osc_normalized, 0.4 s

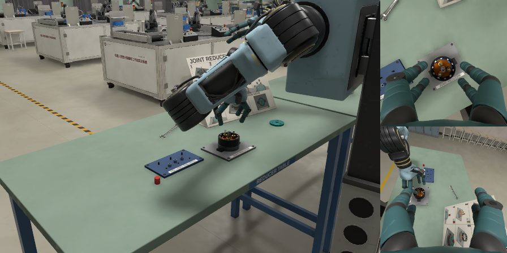R 418 -217 345, 30 76 -57, 95 -22 21, 112, tips 19 -66 131, 19 66 131, -19 66 131, -19 -66 131. L 350 -30 121, 24 -23 -94, -62 -78 3, 59, tips 19 38 131, 19 -37 131, -19 -37 131, -19 37 131. Base. Camera -191 931 525, 55 -75 -37, -81 -59 -1

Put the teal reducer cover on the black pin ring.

[-0.001, 0.024, 0.005, -0.002, -0.003, 0.000, -1.00, 0.000, 0.000, 0.000, 0.000, 0.000, 0.000, 0.000, 0.000, 0.000, 0.000, 0.000, 0.000, -0.001, 0.019, 0.001, -0.005, 0.000, 0.000, -0.07, 0.000, 0.000, 0.000, 0.000, 0.000, 0.000, 0.000, 0.000, 0.000, 0.000, 0.000, 0.000, 0.010, -0.108, -0.019]
